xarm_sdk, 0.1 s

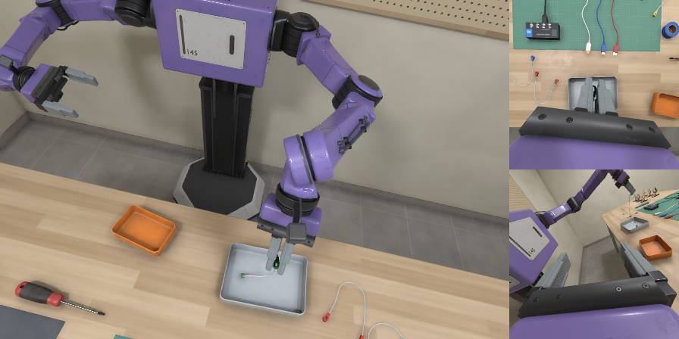R 393 -266 236, 5 100 -7, 97 -6 -25, 94. L 712 280 235, 47 -3 -88, -18 -98 -7, 10. Camera 909 223 745, -61 -3 -79, -18 98 10
right.set_servo_cartesian([393.1, -266.1, 236.2, -105.9, -75.2, 12.6])
right.set_gripper_position(850)
left.set_servo_cartesian([711.6, 280.3, 235.4, -175.7, -27.7, -12.3])
left.set_gripper_position(95)

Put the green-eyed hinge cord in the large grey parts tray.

right.set_servo_cartesian([392.9, -266.3, 236.2, -105.9, -75.3, 12.6])
left.set_servo_cartesian([715.4, 310.1, 190.2, -175.7, -27.9, -12.2])
left.set_gripper_position(0)
